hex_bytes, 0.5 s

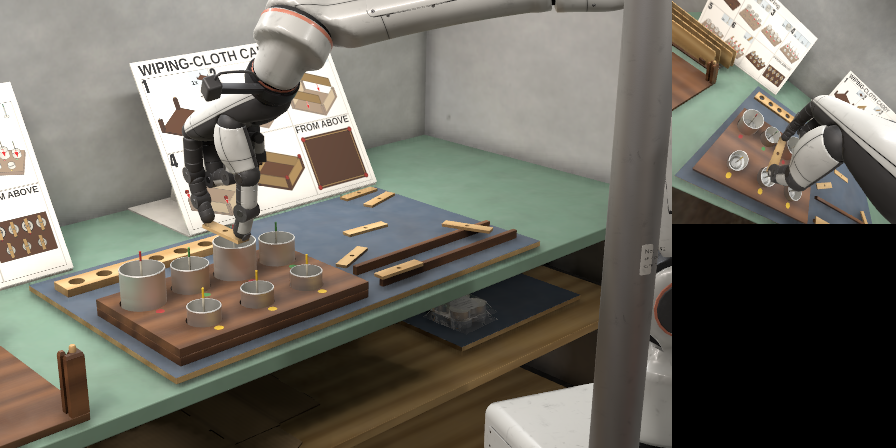R -147 457 1302, 0 100 1, -66 -1 75, 34, tips 21 29 177, 21 104 178, 9 63 92, -14 59 82, -31 59 74. Base. Camera 1413, 0 34 94, 100 1 0

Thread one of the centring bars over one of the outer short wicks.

A0F6F7971800800800DCE800800800800800800800800800800800800800800800800800800
